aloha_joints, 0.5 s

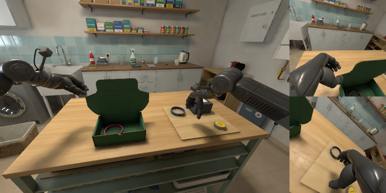R joints 109 51 -79 87 76 -75 30, 627 -285 123, 0 0 -100, 99 12 0, 74, tips 15 2 125, 21 91 126, 4 91 125, -13 92 121, -28 93 108. L joints 107 50 -70 73 95 -59 50, 682 247 217, 14 -70 -70, -98 -20 0, 20, tips 15 -29 124, 21 -64 126, 4 -64 125, -12 -65 122, -28 -67 110. Torso joints 171. Base. Head -4 16. Camera 184 -6 431, 89 -7 -45, -7 -100 1
[1.859, 0.869, -1.224, 1.273, 1.654, -1.036, 0.873, 0.21, 0.015, -0.029, 0.124, 0.021, -0.064, 0.126, 0.004, -0.064, 0.125, -0.012, -0.065, 0.122, -0.028, -0.067, 0.110, 1.901, 0.899, -1.384, 1.518, 1.327, -1.308, 0.517, 0.77, 0.015, 0.002, 0.125, 0.021, 0.091, 0.126, 0.004, 0.091, 0.125, -0.013, 0.092, 0.121, -0.028, 0.093, 0.108, 0.171, 0.000, 0.000, 0.000, -0.068, 0.279]

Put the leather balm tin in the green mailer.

[1.861, 0.869, -1.223, 1.273, 1.654, -1.038, 0.873, 0.22, 0.015, -0.028, 0.124, 0.021, -0.064, 0.126, 0.004, -0.064, 0.125, -0.012, -0.065, 0.122, -0.028, -0.066, 0.110, 1.897, 1.038, -1.365, 1.305, 1.451, -1.264, 0.155, 0.78, 0.015, 0.003, 0.125, 0.021, 0.092, 0.126, 0.004, 0.091, 0.125, -0.013, 0.092, 0.121, -0.027, 0.094, 0.107, 0.170, 0.000, 0.000, 0.000, -0.068, 0.279]
